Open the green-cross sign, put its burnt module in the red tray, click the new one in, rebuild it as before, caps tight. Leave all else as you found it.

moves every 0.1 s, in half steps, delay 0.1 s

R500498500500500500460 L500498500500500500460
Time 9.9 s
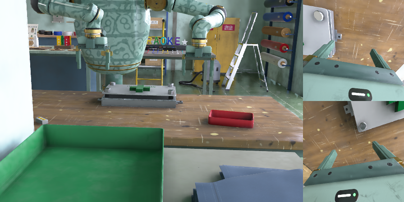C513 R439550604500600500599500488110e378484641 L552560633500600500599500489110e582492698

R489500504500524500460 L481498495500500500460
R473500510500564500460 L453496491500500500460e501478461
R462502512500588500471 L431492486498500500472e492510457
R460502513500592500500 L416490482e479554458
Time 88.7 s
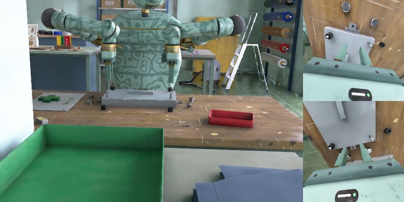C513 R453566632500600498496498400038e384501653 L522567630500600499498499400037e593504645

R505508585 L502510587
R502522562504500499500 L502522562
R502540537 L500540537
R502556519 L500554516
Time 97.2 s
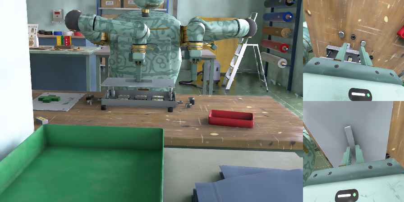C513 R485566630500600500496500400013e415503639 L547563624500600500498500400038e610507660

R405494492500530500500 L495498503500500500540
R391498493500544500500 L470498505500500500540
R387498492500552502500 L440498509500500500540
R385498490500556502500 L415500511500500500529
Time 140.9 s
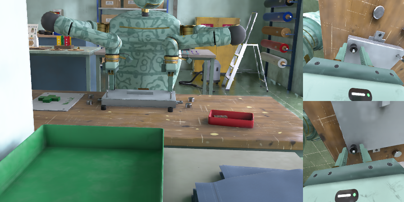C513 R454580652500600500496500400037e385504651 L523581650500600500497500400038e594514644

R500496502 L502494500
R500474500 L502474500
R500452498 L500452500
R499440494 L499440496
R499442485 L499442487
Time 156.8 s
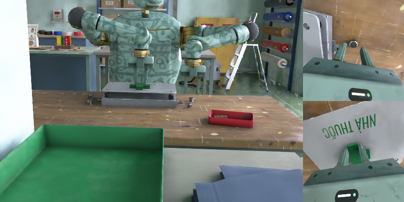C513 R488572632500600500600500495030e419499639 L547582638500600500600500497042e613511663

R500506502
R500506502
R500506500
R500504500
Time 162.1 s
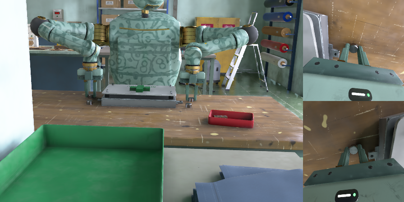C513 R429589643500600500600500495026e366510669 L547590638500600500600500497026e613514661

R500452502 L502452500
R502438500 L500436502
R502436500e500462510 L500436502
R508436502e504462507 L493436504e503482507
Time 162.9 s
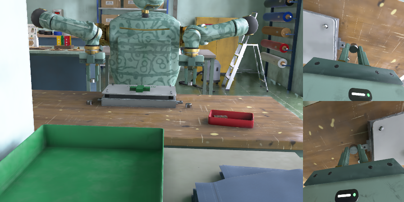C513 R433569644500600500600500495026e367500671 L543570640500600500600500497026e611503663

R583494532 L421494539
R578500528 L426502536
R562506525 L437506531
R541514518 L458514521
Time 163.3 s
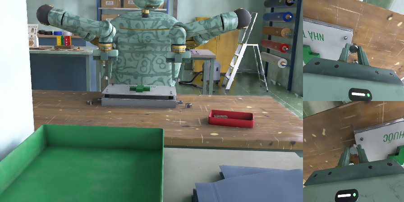C513 R448567649500600500600500495026e378497659 L529568647501600500600499497026e599496652

R522522509 L479520512
R510516502500500500500 L493516504
hold
hold
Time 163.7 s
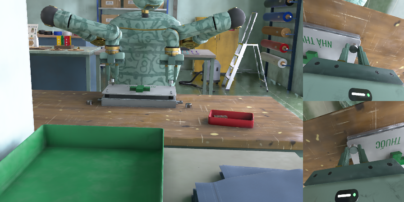C513 R454570652500600500600500495026e384498654 L523571650500600500600500497026e592496647

R498498501
R498500501
R498506501 L500504500
R500510502 L500510502
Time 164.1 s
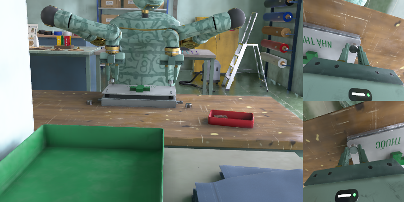C513 R454570652500600500600500495026e384498654 L523571650500600500600500497026e593496647

R500514502 L498514501
R500514500 L500514500
R498510501 L500510502
hold
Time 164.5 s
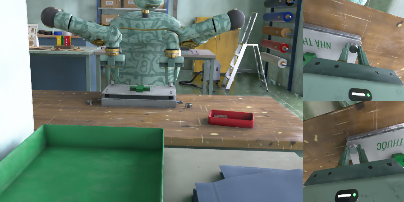C513 R454573651500600500600500495026e384500653 L523574650500600500600500497026e592498646

hold
R498500501500548502500e496502499 L500500502500548500500
R498500501500596502500 L500500502500596500500
R498500501500620502500 L500500502500620500500
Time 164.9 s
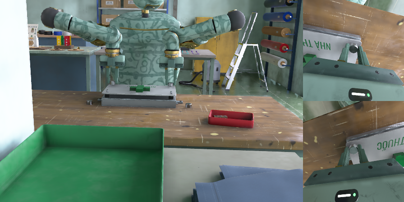C513 R454574651500600500599500484026e384500653 L523574649500600500599500485026e592499646

R496500501500622502500 L500500502500622498500
R496500501500624502500 L500500502500622498500
R496500501501624502500 L500500502500622500500
R495500503501624504500 L500500502500622500500
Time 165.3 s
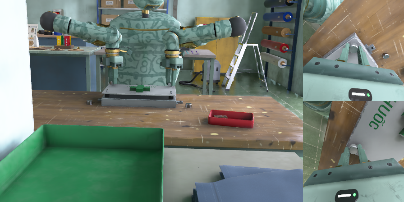C513 R454574651501600500553499415026e383505653 L523575650500600500553500416026e594506645

R495500503501622504500e501516496 L498500501498622500500
R495500503501624502500 L498500501498622500500e501542496
R495500503501624502500 L498500501498620500500
R495500503501624502500 L498500501500620500500
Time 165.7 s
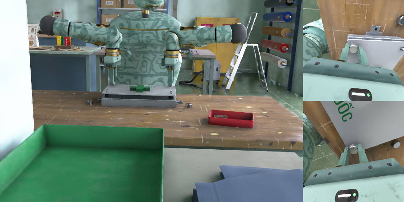C513 R454574651501600499468499405026e382509652 L523575649500600500469500405026e595514644

R497500503501622502500 L498500501500622500500
R497500503501622502500 L498500501498622500500
R497500505501624502500 L498500501498622500500
R497500505501624502500 L498498501500622500500e496542499
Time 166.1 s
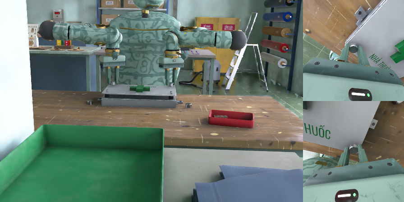C513 R454574651500600499407500463026e382515651 L523575649500600500407500463026e595521644

R497498505501622502500 L500498502500622500500
R499498504501622502500 L500498502498620500500
R499498504501622502500 L500498502498620500500
R499498504501624502500 L500498502498622500500e491542502
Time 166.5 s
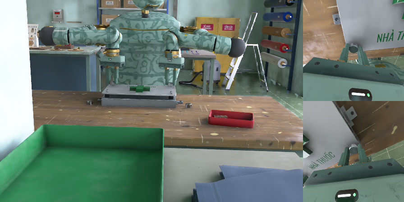C513 R454574651500600499412501548026e381521651 L523575650500600500412500547026e595529644

R499498504501622502500 L498498501498622500500
R499498504501622502500 L500498502498620500500
R499498504500622502500 L500498500498620500500
R500498502500622500500 L500498500499622498500
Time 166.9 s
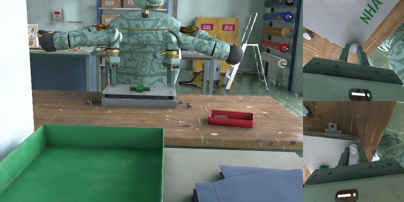C513 R454574651500600500481500598026e382528651 L523575650500600500479500598026e593537645

R500498502500612500500 L500498500499614498500
R500498502500572500500 L500498500498572500500
R500498502500530500510 L500498500500528500510
hold
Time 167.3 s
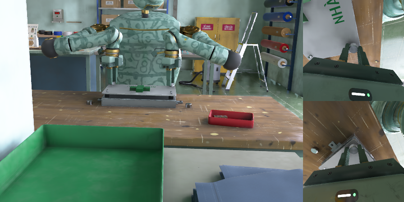C513 R454574652500600500552500585026e383534651 L523575650500600500551500586026e591543645

hold
hold
R502500500500490500500 L500500502500492500500
R502500500500450500500 L500500502500452500500
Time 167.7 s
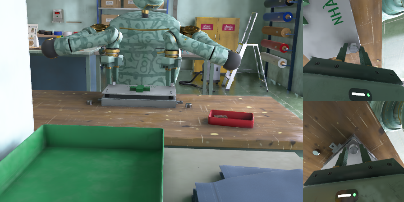C513 R454574652500600500554500584036e383535651 L523575650500600500552500585036e591543645

R500498502500408500500 L500498502500408500500
R498498501500384498500 L500498500500384502500
R500498502500378498500 L500498500500378502500
R500498500500378500500 L500500502500378502500
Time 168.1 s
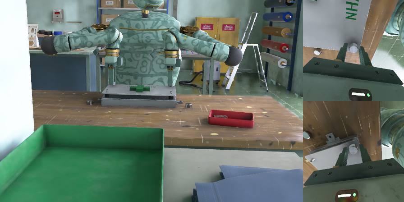C513 R454574652500600500502500600036e382530651 L523575650500600500501500600036e593537645

R500498500500380500500 L501498502500380500500
R500498502500380500500 L501498502500380500500e504464499
R500500502500380498500 L500498500500378500500
R500500502500378498500 L500500500500378502500
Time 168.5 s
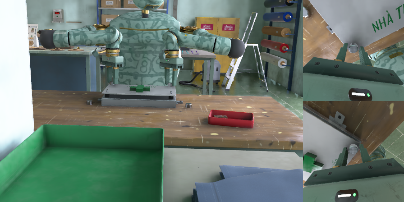C513 R454574652500600500425500566036e382523651 L523575650500600500424500565036e594528644

R500498500500378498500 L500498502500380502500
R500498500500378500500 L500498502500380500500
R500498502500380500500 L500498502500380500500
R500498502500380498500 L500500500500378500500
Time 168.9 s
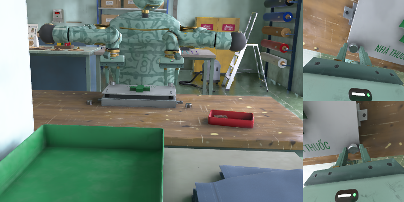C513 R454574652500600500401500485036e382517651 L523575650500600500401500483036e595520644

R500498502500378498500 L500498502500378502500e500470502
R500500500500378498500 L500498502500378502500
R500500500500380498500 L501498502500380500500
R500498502500380498500 L500500502502380500500
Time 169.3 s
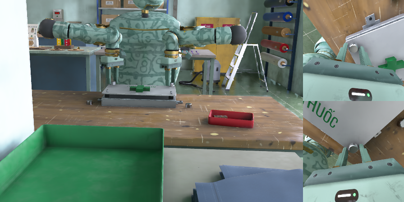C513 R454574652500600500448500414036e382511652 L523575650500600499450499413036e595513644

R500498502500378498500 L500498502500378500500
R500498500500378498500 L500498500500378500500
R500498500500380498500e507468504 L500498500500380500500
R500498502500380500500 L500500502500380502500
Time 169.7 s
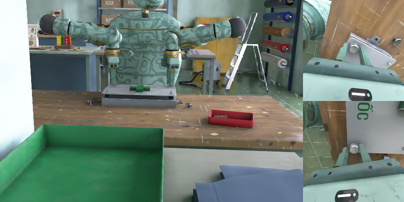C513 R454574652500600500532500405036e382507652 L523575650500600500534500406036e593505645

R500498502500380500500 L501500502500380502500
R500500502500378498500 L501498502500378500500e495472505
R500500500500386498500 L500498500500386500500
R500500500500428498500 L498498501500428500500
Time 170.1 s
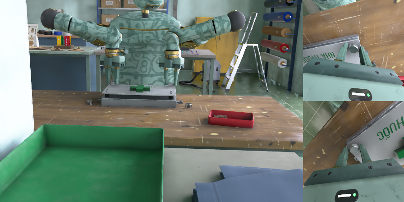C513 R454574652500600500593500464036e384501653 L523575650500600500594500466036e592499646

R500498500500472500464 L500500502500472500464
hold
hold
L500498500
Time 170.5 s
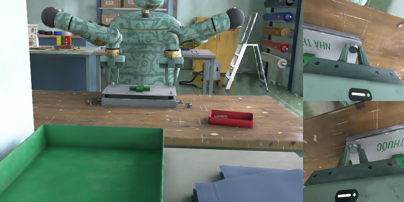C513 R454574651500600500600500496026e384499653 L523575650500600500600500498026e591496646

hold
hold
R498498501500550502500 L500498500500548500500
R498500501500598502500 L500498500500596500500
R498500501500620502500 L500498500500620500500
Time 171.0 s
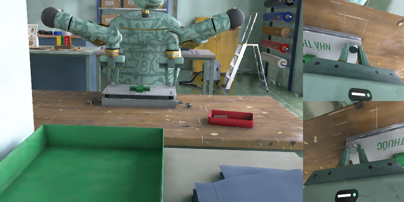C513 R454574651500600500599500484026e384500653 L523575650500600500599500485026e591497646

R496500501500622502500 L498498500500622500500
R495500503501624502500 L498498500500620500500
R495500503501624502500 L498498501500620500500
R495500503501624502500 L498498501500622500500
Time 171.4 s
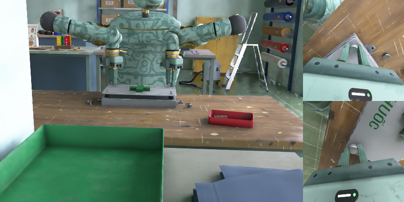C513 R454574651501600500552499415026e383505653 L523575650500600500553500415026e593504645

R495500503501624502500 L498498501500622500500
R495500503501624502500 L498498501500622500500
R495500503501624502500e500518498 L498498501500622500500e503540497
R497500503503624503500 L497498503500622498500
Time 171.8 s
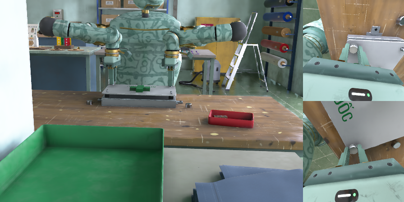C513 R454574651501600499469499405026e382511652 L523575649500600500469500405026e595511645

R497500503503624503500 L497498503500620498500
R497500503501624502500 L497498503500620500500
R497500503500624502500 L497498503500620500500
R497500503500622502500 L497498503500622500500
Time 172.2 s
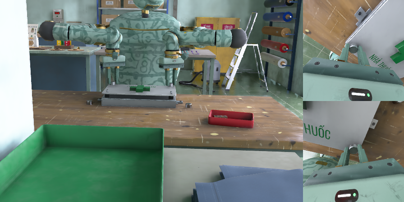C513 R454574651500600500407500464026e382515651 L523575649500600500407500462026e595519644

R497500503501622502500 L497498503500622500500e496542499
R497500503501622502500 L499498504500622498500
R499500504501624502500 L499498504500622498500
R499500504501624502500 L499498504500622498500
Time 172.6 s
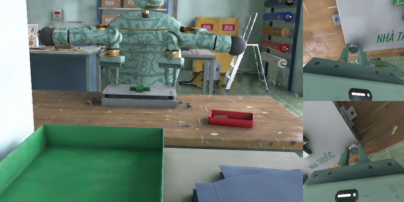C513 R454574651501600500412501547026e381522651 L523575649500600500412500547026e595527644

R499500504501622502500 L500498502500620500500
R499500504501622502500 L500498502500620500500e493544503
R499498504501622502500 L501498502498620500500
R500498502501620502500 L502498500498622500500
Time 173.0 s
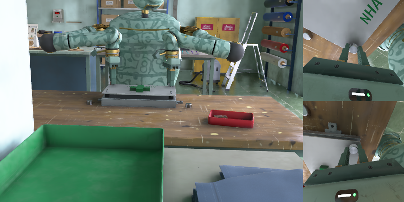C513 R454574651501600499481501598026e382529651 L523575650500600500479500598026e593535644

R500498502502614500500 L500498500498614500500
R500498502502574500500 L500498500498572500500
R500498502500528500510 L500498498498528500510
R500498502500504500500
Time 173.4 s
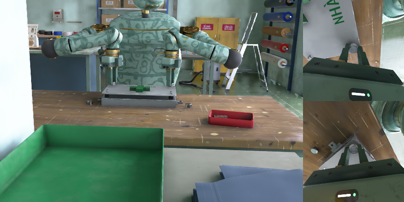C513 R454574651500600500552500585026e383535651 L523575650500600500551500586026e592541645

hold
hold
R502500500500492500500 L500500502500492500500
R500500500500452500500 L501500502500452500500e500488500
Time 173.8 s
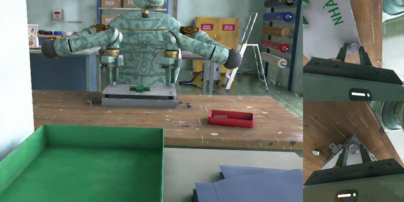C513 R454574652500600500554500584036e383535651 L523575649500600500553500585036e592541645

R500500502500406500500 L501498502500406500500
R500498502500384498500 L500498502500382500500
R500498502500380498500 L500498502500380502500
R500498500500380500500 L500500502500380502500e511466498
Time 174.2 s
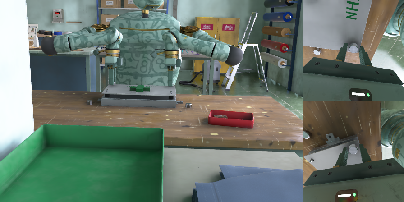C513 R454574652500600500502500600036e382530651 L523575650501600500500500600036e593536644

R500498502500378500500 L500498502500378502500
R500498502500378500500 L500498500500378502500
R500498502500380498500 L500498500500380502500
R500498500500380498500 L501498502502380500500
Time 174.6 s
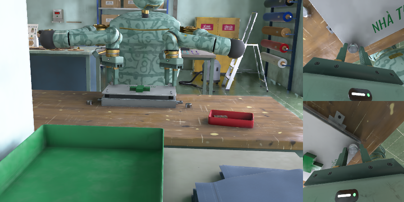C513 R454574652500600500425500566036e382523651 L523575650500600499423500564036e594528644

R500498500500378498500 L501498502502380500500e502468500
R500500500500378500500 L500500502500380500500
R500500502500380500500 L500500502500380500500
R500498502500380498500 L500498502500380500500
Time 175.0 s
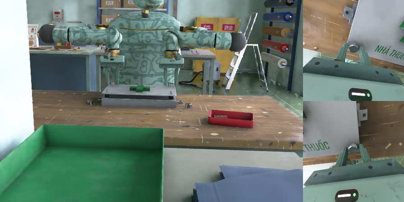C513 R454574652500600500401500484036e382517651 L523575650500600500401500483036e595521644

R500498502500380498500 L500498500500378500500
R500498500500378498500 L500498500500378502500
R500498500500378498500 L500498502500378502500
R500498500500380498500 L500498502500380500500e496470501
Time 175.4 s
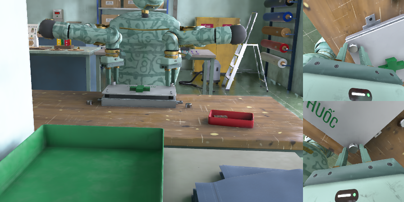C513 R454574652500600500448500414036e382512652 L523575650500600500450500413036e595513644

R500500502500378498500 L500500502500380500500
R500500502500378498500e505470503 L500500500500378500500
R500498502500378498500 L501498502500378500500
R500498502500380498500 L501498502500378500500
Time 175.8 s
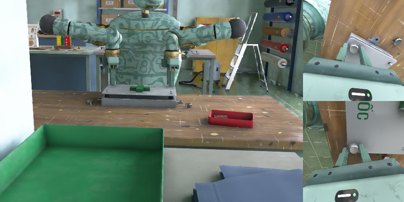C513 R454574652500600500532500405036e383506652 L523575650500600500534500406036e594506645

R500500500500380498500 L500498502500378500500
R500498500500380500500 L500498500500380500500
R500498500498386500500 L500498500500388502500
R500498502500426500500 L500500502500428502500
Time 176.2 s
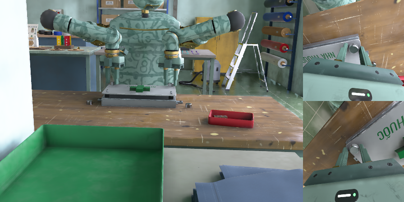C513 R454574651500600500593500463036e384502653 L523575650501600500594499465036e591498646

R500500502500470500464 L500500502500470500464
R500500500
hold
hold
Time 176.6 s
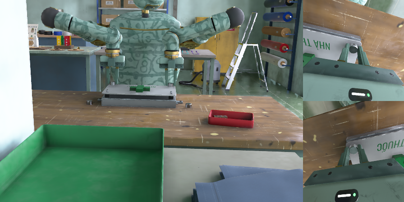C513 R454574651500600500600500496026e384500653 L523575650500600500600500498026e591495646

hold
hold
R498500501500550500500 L500498500500550500500
R498500501500598500500 L500498500500598500500e514538495
R498500501501622502500e497518497 L500498500500620500500
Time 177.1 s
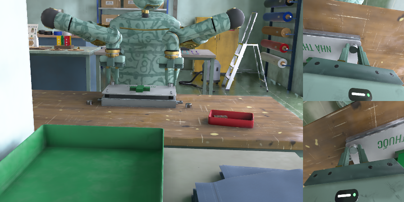C513 R454574651500600500597500474026e384501653 L523575650500600500597500475026e591497646

R496500501501624502500 L498498500500620500500
R496500501500626502500 L498498500500622500500
R496500501500624502500 L498498501500622500500
R495500503501624502500 L498498501500620500500
